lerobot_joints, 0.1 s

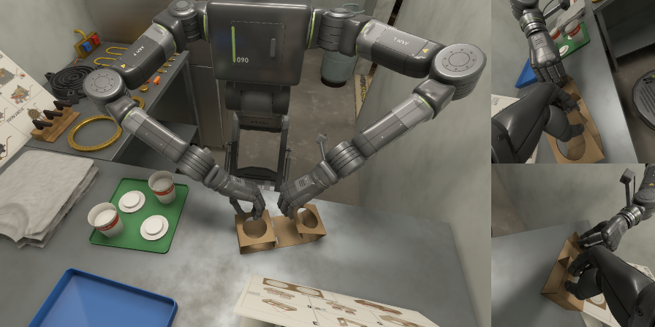R joints 78 28 -100 92 104 -33 -65, 451 30 71, 30 19 -93, -31 95 9, 16, tips 15 32 124, 21 62 126, 4 62 125, -13 63 122, -28 65 109. L joints 98 50 -125 108 -76 26 152, 412 150 75, 0 1 -100, -31 95 1, 23, tips 15 -17 125, 22 -55 126, 4 -56 126, -13 -58 122, -29 -58 111. Torso joints 343. Base. Camera 851 85 763, -64 -10 -76, -15 99 0
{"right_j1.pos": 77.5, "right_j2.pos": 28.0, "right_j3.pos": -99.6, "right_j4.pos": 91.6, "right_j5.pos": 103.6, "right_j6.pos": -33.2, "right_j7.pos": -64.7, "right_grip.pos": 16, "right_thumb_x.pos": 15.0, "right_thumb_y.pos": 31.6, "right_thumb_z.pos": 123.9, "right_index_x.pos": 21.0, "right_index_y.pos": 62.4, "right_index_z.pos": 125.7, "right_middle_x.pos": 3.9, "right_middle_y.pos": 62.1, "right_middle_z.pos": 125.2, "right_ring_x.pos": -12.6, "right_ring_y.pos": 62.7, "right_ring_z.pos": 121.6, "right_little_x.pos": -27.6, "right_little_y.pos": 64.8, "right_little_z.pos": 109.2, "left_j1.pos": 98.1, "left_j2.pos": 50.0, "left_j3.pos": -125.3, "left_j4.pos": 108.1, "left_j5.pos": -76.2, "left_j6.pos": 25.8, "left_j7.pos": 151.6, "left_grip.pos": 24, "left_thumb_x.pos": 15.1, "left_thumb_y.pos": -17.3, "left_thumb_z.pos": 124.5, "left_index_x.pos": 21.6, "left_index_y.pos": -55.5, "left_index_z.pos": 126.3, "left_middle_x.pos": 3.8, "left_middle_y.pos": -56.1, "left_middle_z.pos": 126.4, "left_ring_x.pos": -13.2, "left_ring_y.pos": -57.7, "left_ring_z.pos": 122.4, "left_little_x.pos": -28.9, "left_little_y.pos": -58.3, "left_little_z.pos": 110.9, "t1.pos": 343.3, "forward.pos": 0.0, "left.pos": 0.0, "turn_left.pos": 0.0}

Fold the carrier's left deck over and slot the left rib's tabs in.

{"right_j1.pos": 76.9, "right_j2.pos": 27.8, "right_j3.pos": -99.6, "right_j4.pos": 91.2, "right_j5.pos": 103.9, "right_j6.pos": -33.2, "right_j7.pos": -65.4, "right_grip.pos": 17, "right_thumb_x.pos": 19.0, "right_thumb_y.pos": 30.8, "right_thumb_z.pos": 124.4, "right_index_x.pos": 21.0, "right_index_y.pos": 62.4, "right_index_z.pos": 125.7, "right_middle_x.pos": 4.0, "right_middle_y.pos": 61.7, "right_middle_z.pos": 125.5, "right_ring_x.pos": -12.6, "right_ring_y.pos": 63.0, "right_ring_z.pos": 121.7, "right_little_x.pos": -27.6, "right_little_y.pos": 64.6, "right_little_z.pos": 109.1, "left_j1.pos": 93.5, "left_j2.pos": 57.0, "left_j3.pos": -119.3, "left_j4.pos": 109.3, "left_j5.pos": -68.3, "left_j6.pos": 25.5, "left_j7.pos": 139.3, "left_grip.pos": 76, "left_thumb_x.pos": 15.2, "left_thumb_y.pos": -0.1, "left_thumb_z.pos": 124.6, "left_index_x.pos": 22.1, "left_index_y.pos": -93.2, "left_index_z.pos": 126.5, "left_middle_x.pos": 3.8, "left_middle_y.pos": -90.5, "left_middle_z.pos": 126.5, "left_ring_x.pos": -13.2, "left_ring_y.pos": -91.1, "left_ring_z.pos": 122.6, "left_little_x.pos": -28.5, "left_little_y.pos": -92.9, "left_little_z.pos": 108.0, "t1.pos": 343.0, "forward.pos": 0.0, "left.pos": 0.0, "turn_left.pos": 0.0}
